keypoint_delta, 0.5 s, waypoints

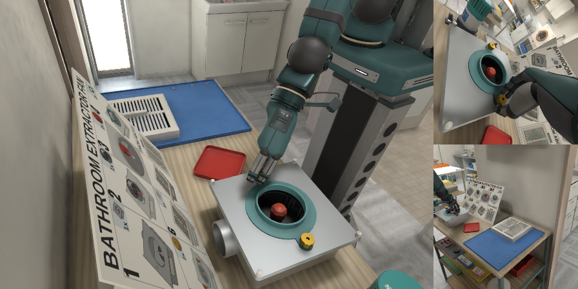R 111 395 398, -18 98 5, -41 -3 -91, 26, tips 15 25 125, 21 66 125, 4 67 125. Base. Camera 496, 3 64 77, 100 -5 0

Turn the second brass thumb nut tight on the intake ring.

R562527513357439481410447465t500500500i500501501m500501501 B500500500
